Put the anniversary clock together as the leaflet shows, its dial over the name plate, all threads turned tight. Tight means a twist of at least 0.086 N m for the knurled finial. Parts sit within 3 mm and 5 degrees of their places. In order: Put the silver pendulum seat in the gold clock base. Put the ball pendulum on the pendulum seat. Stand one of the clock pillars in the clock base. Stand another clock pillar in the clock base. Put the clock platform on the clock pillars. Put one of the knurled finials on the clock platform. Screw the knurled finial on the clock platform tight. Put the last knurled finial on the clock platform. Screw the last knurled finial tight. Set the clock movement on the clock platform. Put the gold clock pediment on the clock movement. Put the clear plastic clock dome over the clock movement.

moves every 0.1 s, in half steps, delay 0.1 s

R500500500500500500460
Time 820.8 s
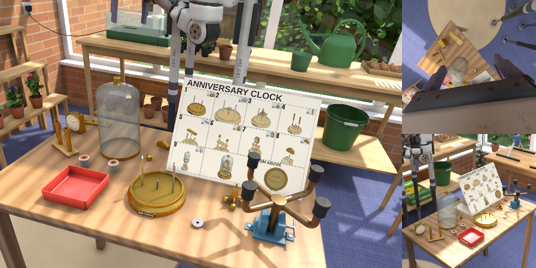C530 R439548515488599499569509572110e435521599

R512498486502494501460
R530494464503486504460
R546498439506478506500e467478424
R554510420508470507500e454486394
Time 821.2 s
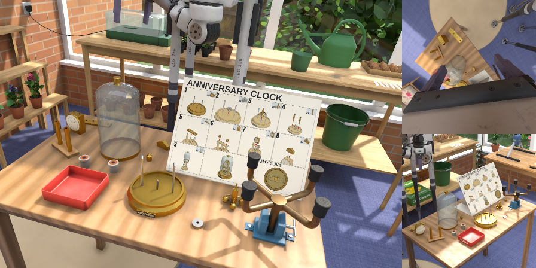C530 R443547510486599500564509576110e434519595

R554520409508466507500e452496374
R551526405505466507500e462498368
R548528403504468509460e473498370
R544528401504468509460e488492374
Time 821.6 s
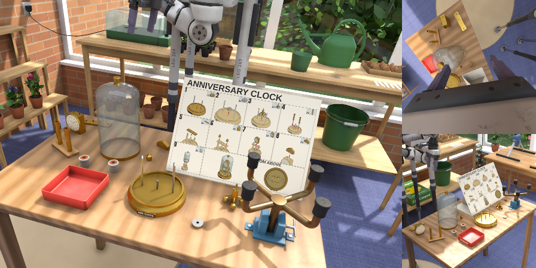C530 R454552491481598502544507590083e425517570

R541528399504468509500e501488381
R539528398502466508500e509490386
R537530397502466508500e515492392
R535532398501466510500
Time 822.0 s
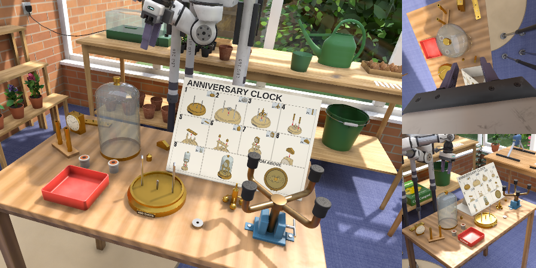C530 R462558469474597500521506598050e424515544

R533532397501468510500
R533534397501468510500e528508401
R533536397500466512500e533508409
R531536396499464511500e535514414
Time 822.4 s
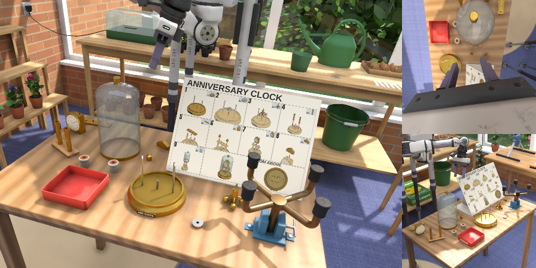C530 R469565448468594495497504600050e429516521

R531538396499466511500e536518419
R530540398498466512500e538520425
R530544398496464511500e538524429
R532546399496464511500e537528434
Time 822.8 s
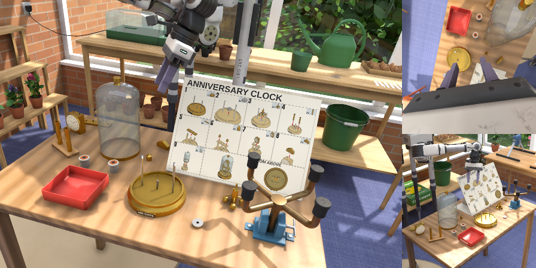C530 R476573426462591486471503596050e438519503

R533550401495464513500e539530439
R533554404493464512500e539534444
R533558409493464512500e536538449
R533560413493464512500e534536455
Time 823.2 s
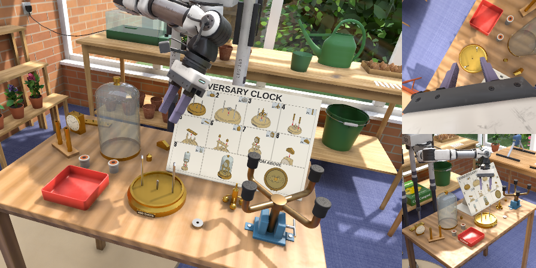C530 R484584406460587473447502585050e446525489

R535566421491464511500
R537570427490464510500
R539576435489464512500
R541582443489466512500
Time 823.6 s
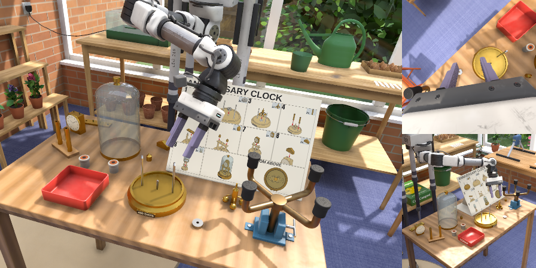C530 R492598389461582458427501569050e454533480

R543590456488468509500e524546474
R542596466486470508500
R540598479487472507500
R537598491490478506500
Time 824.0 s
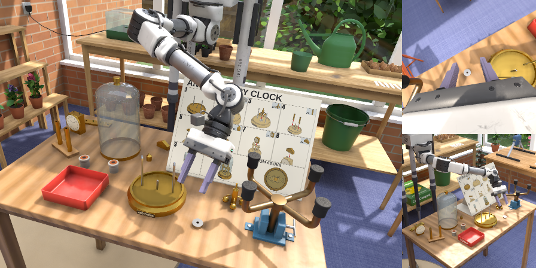C530 R502617381467575443414500550050e459543474

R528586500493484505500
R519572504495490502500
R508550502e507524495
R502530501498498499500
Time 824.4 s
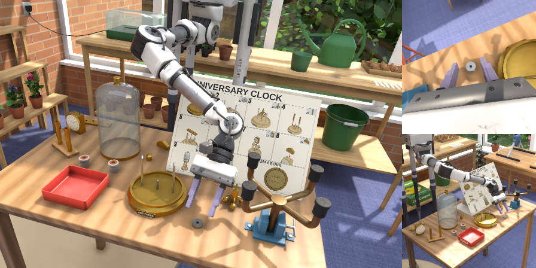C530 R507634380471571436409500541050e462555472

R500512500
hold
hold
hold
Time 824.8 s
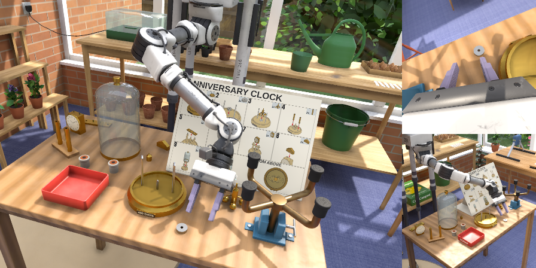C530 R507637380472571435409500541050e463556471

hold
R487512490
R478522483499500502460
R479526484501500503460
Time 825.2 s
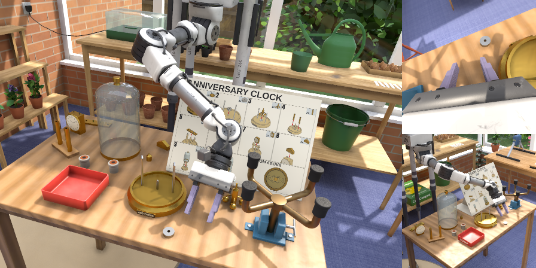C530 R506638379471571435409500541050e463557471

R491518488500500500460
R497510494
R499504497500500500500
R500500500500500500464
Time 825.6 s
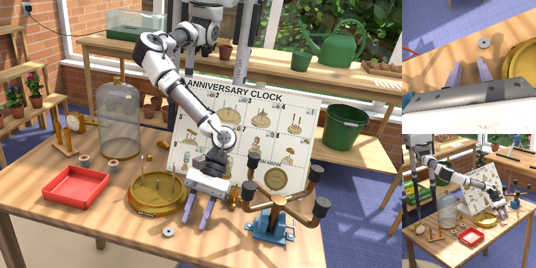C530 R504642377471571435409500541029e463560471

hold
hold
hold
hold
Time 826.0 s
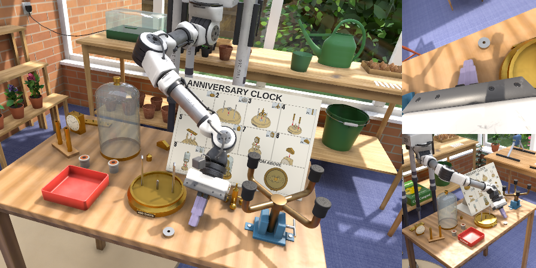C530 R504642377471571435409500541000e463560471

hold
R478488490504508497540
R457476483508516498540
R446474478509520496540
R447482479507520495540
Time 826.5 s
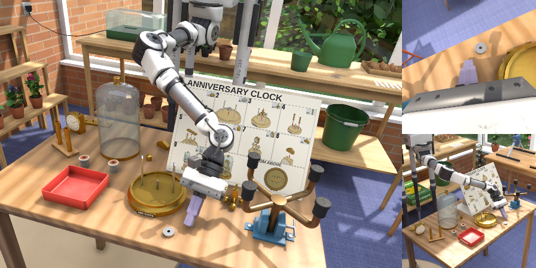C530 R499639375468573439411500546000e463559471

R456490484507516495540
R470498492504510497528
R485500498
hold
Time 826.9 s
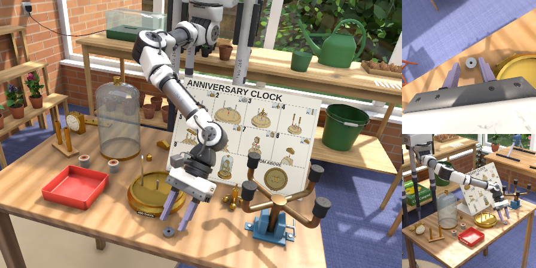C530 R490637372464576446417500556050e463559472

hold
hold
hold
R496514495
R492524489503500499460
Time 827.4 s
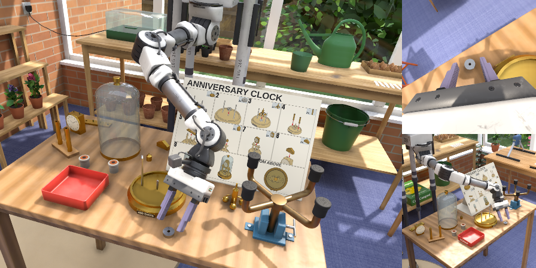C530 R490637372464576446417500556050e462559472

R492526489503500499460
R495516493500500500460
R497508496
R500502500500500500460
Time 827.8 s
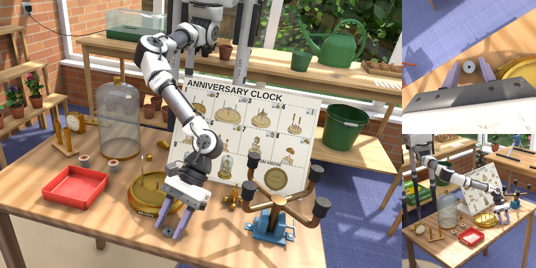C530 R488642370464577447417500556037e464562471

R500500500500500500470
R500500500
hold
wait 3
R499474497e497480501
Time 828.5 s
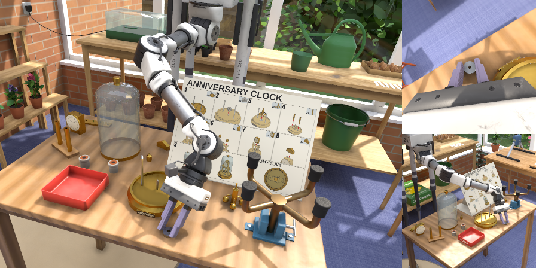C530 R488642370464577447417500556026e464562471

R497446494e495462502
R484418496503498499500e483450506
R470410504504498497500e467448518
R453420531505496496500e441446536
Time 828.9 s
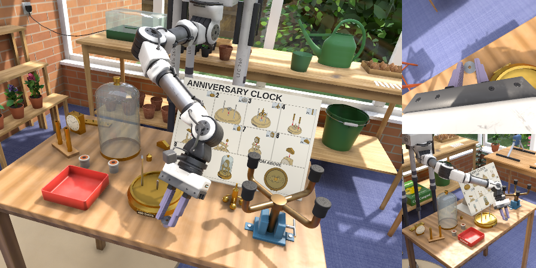C530 R486629369465577447417499555026e463556472

R448442563504496497500e423446555
R451464587503496499500e421450563
R465488599500496500500
R481508602499496502500
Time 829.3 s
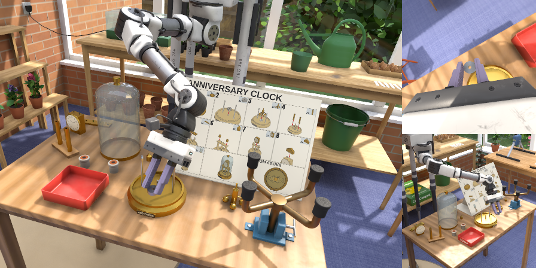C530 R476618383467579448415500553026e448545482

R497522595497496501500
R508530571496498503500
R512536548
R511530525
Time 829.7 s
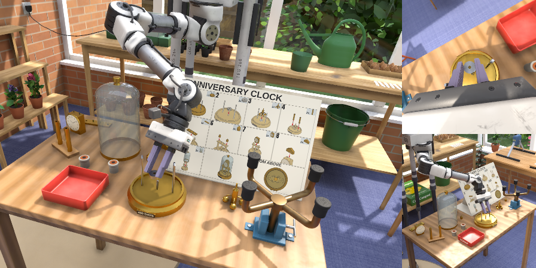C530 R476622401467577445414500551026e438543492

R505518507500498500500
R502508501
R500504500
hold
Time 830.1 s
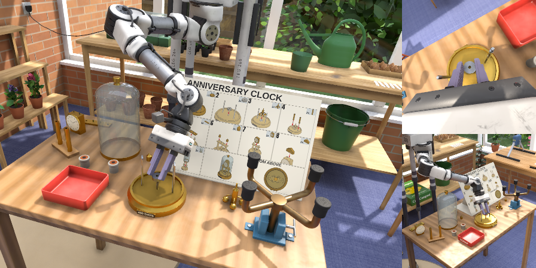C530 R477626402468577445413500550026e437545493

hold
hold
R502506501
R503514502
R502516501e507506492
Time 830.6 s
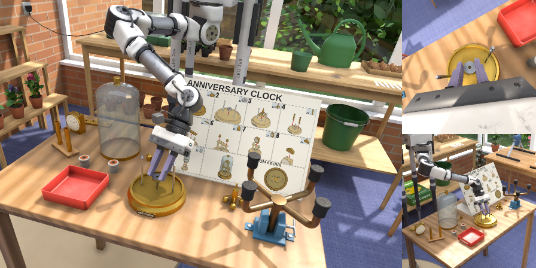C530 R477627403468577445413500550026e437545492

R500514500e506500494
R500510500e501504498
R500506500e501506498
hold
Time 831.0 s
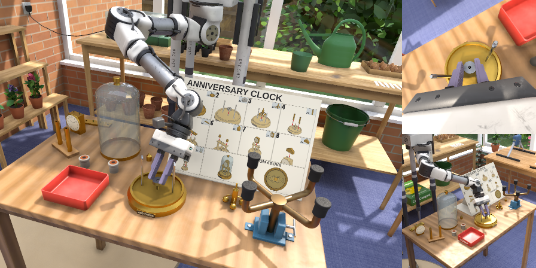C530 R477630403468577445413500550026e438546492

R500502500
hold
hold
R500516500
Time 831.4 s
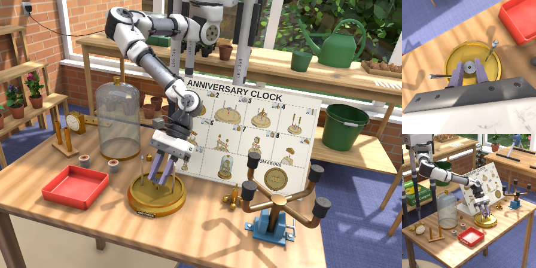C530 R477630403468577445413500550026e438547492

R500530500
R500530500
R500520500
R500514500
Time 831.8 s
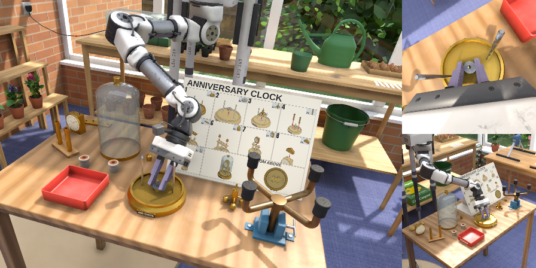C530 R477635403468577445413500550026e438550491

R500510500
R500512500
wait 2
R500512500501500498512
hold
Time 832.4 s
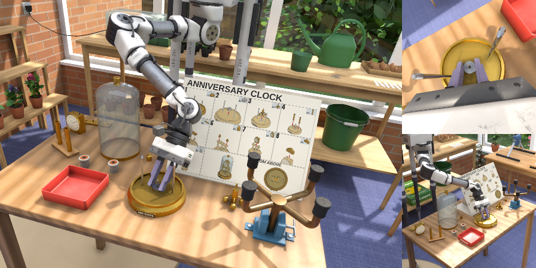C530 R477635403468576444413500550026e438551491

hold
R500508500
R504494505
R510472515
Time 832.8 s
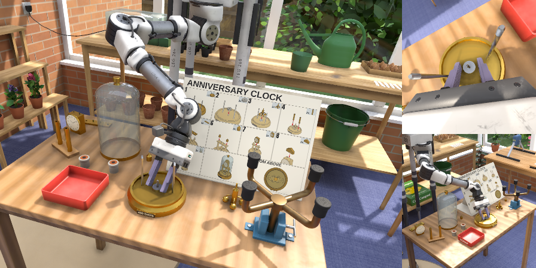C530 R477636403468576444413501550038e438551491

R515446527502498501500
R518432538505490498500
R529438535508482498500
R548454525509474496500e496454516
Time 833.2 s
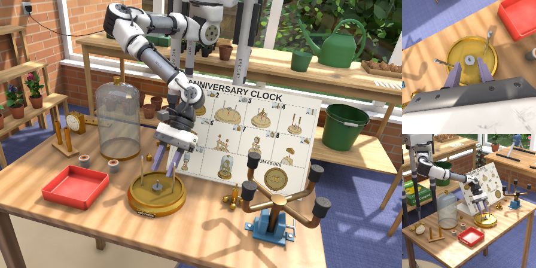C530 R481625409471578445411500546038e436544494

R573470509509468496500e513468493
R589480497505466498500e524480477
R601488488503466499500
R606494484503468499500
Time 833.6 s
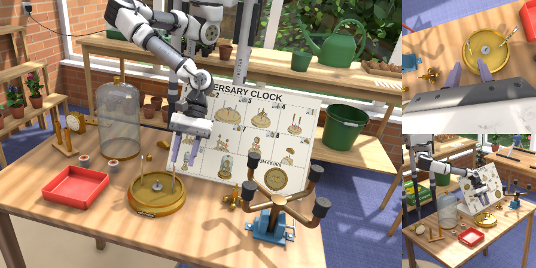C530 R497619410486581443403500524038e437537494

R604500483503470499500
R604504483501470498500
R594508484498472499500e543510460
R578512489500476500500
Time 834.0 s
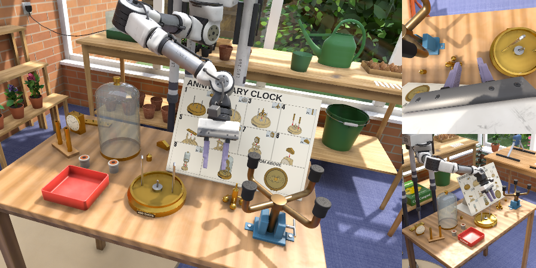C530 R519619406499582443400500502038e446539485

R557512493500482500500
R537512496500488500500
R520508497500492500500
R509504500
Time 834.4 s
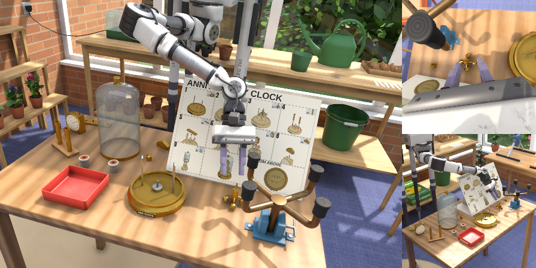C530 R529621405505582443400500490038e453541479

hold
hold
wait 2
R507518495
R515534490
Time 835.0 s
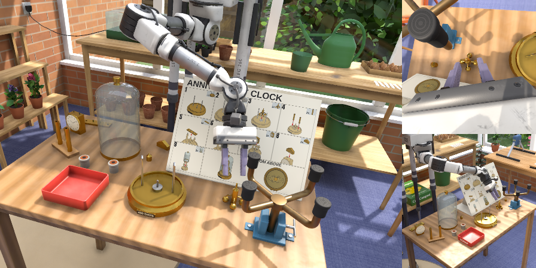C530 R530622405506582443401500489038e453541479

R514542487
R509540484
R502538485
R502534485498500499462
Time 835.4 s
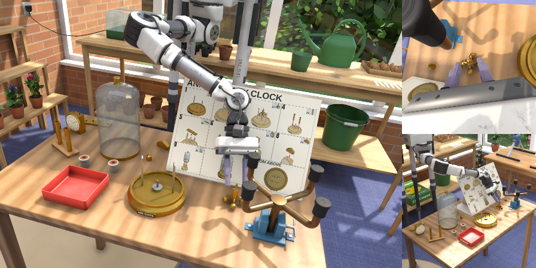C530 R533629402506582443401500489038e456547476

R501524489
R501516494
hold
hold
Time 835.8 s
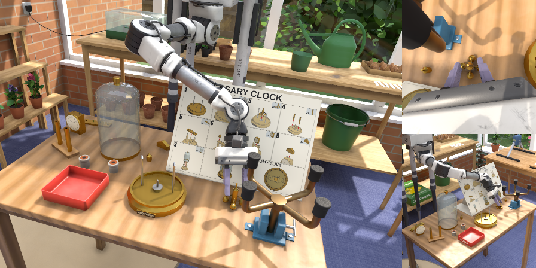C530 R533635400506582443401500489036e457551475

hold
hold
hold
hold
R496474503502502501500
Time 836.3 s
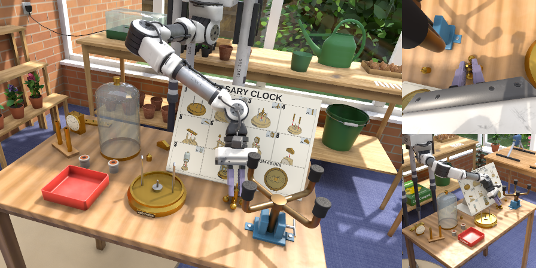C530 R533635400506582443401500490015e457552475

R487448507504506500500
R462434518507518499500e480444519
R439440535512530500500
R417452545513538501500
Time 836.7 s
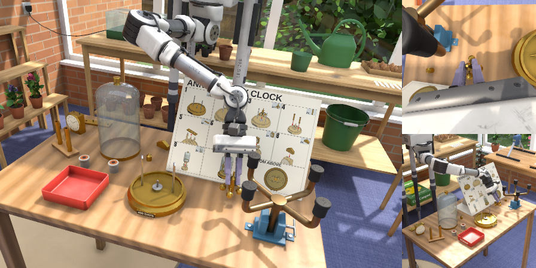C530 R528625403501584446400500498015e455545476

R406464548512540500500
R397476548510540499500e449470549
R392480545505540498500e449472554
R388486531502542501500e453480551
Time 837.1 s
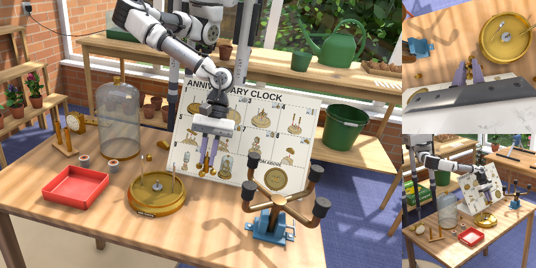C530 R508618413488588454404500526015e446537485

R388492515499544502500e462488543
R397498490494542503500e479496525
R412502469490538506500e494502506
R435504452489530508500
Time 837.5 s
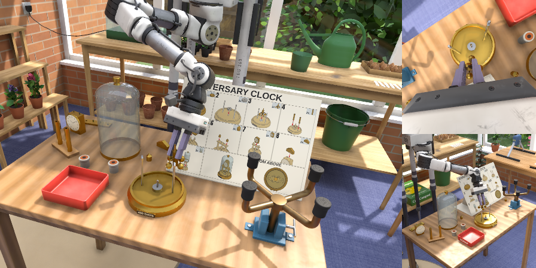C530 R486617414473587458416500554015e438534494

R457506446489524508500
R477508455491516508500
R490508469494508506500
hold
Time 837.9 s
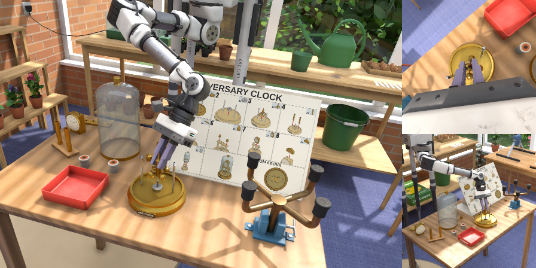C530 R477619404462582457425500566015e441537490

R500500496
hold
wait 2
R500506500
R500514500
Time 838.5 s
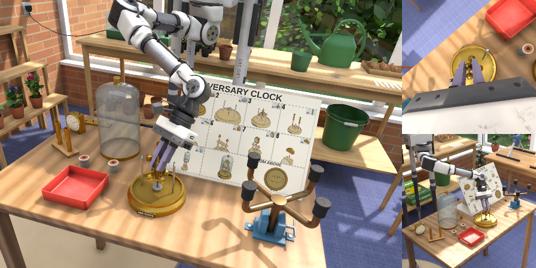C530 R477619403461582457425500567015e442538489

R500516500
R500514500
R502510501
R502506501
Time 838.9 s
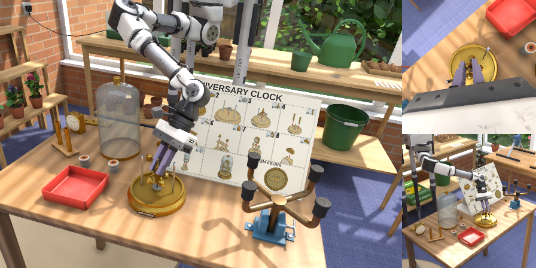C530 R477622403461582457425500567015e442540488

hold
R500500500
hold
hold
R500512500
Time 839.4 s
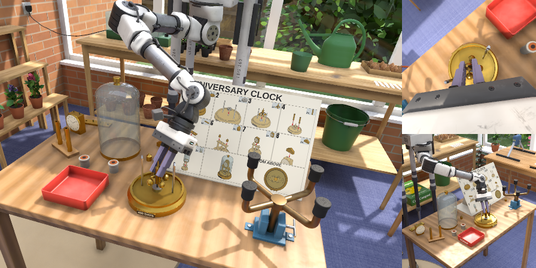C530 R477623403461582457425500567015e442541488

R500524500
R500524500e502506497
R500514500
hold
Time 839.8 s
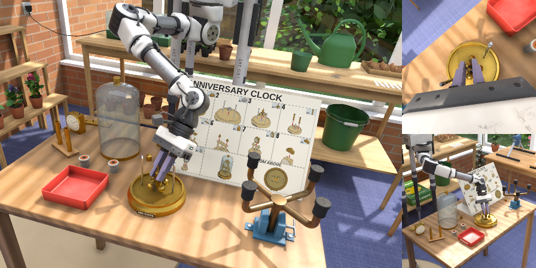C530 R477627403461582457425500567015e442543487

hold
R500506500500500500510
hold
hold
hold
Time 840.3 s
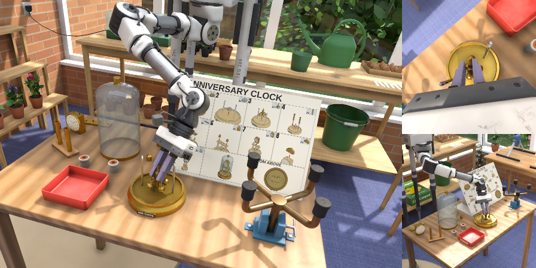C530 R477627403461581457425500567024e443543487

R504486505
R511460513
R513434521500500500511
R509420526501498498500
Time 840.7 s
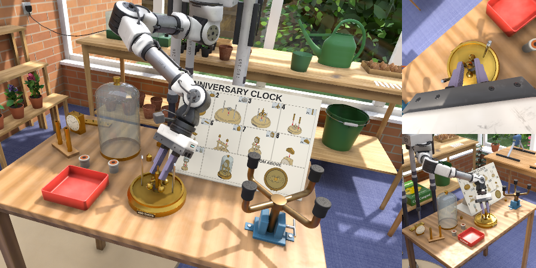C530 R479624404461581457425500567025e442541488

R484420525
R448430523504496497500e468448557
R419442521504494497500e456458574
R408452521504492497500e442496582
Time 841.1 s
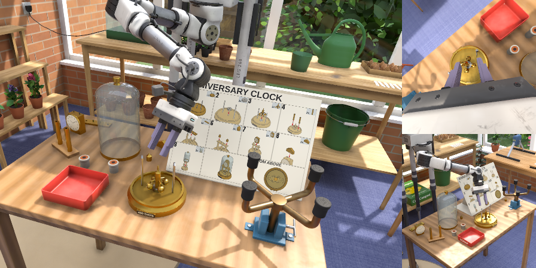C530 R475608409463582457424500565036e438530496

R401464525504492497500e444510583
R400472526504490497500e452504585
R399476528503490499500e462494584
R397480532502490501500e467496583
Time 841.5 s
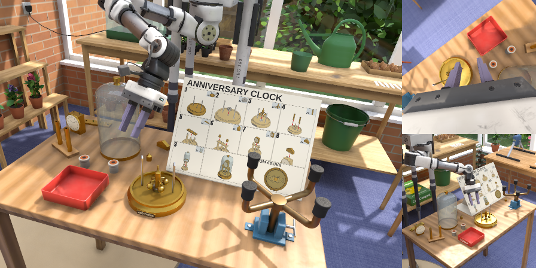C530 R455599414468584456420500560036e427529514

R399486533500490500500e472498583
R398492534501490498500
R399496537501490498500
R399500540500488500500
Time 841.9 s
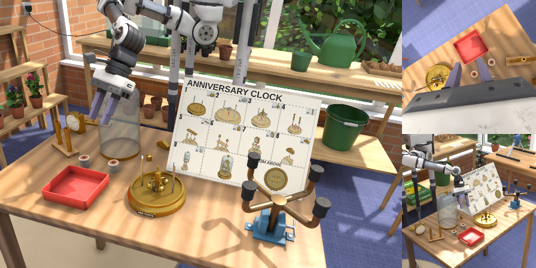C530 R433596422471584455416500554036e421529531

R402506543499488502500e486514574
R404514547499486502500e489516572
R410522550497484501500e491524573
R416530556495484502500
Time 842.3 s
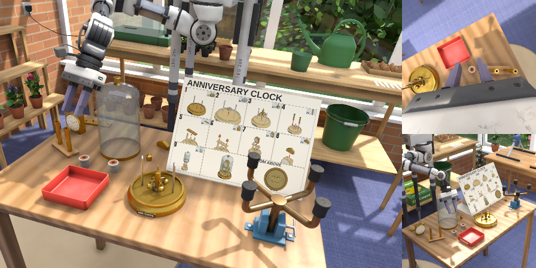C530 R413597431475584452411500546036e417533547

R431542562494482503500e497530579
R453554567491480504500e501532579
R481558563489480503500e504540578
R511554550489482503500e506540570
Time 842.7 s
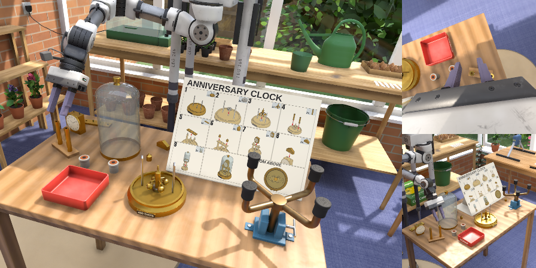C530 R398606444480581445406500534036e417539564

R525542533491488504500
R526526519495494502500
R517514510497496501500
hold
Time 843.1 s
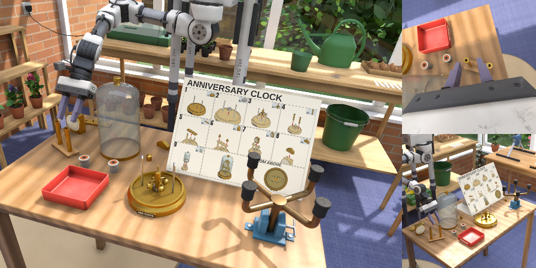C530 R401614451484577438403500525036e418546574

hold
hold
hold
hold
R500520488
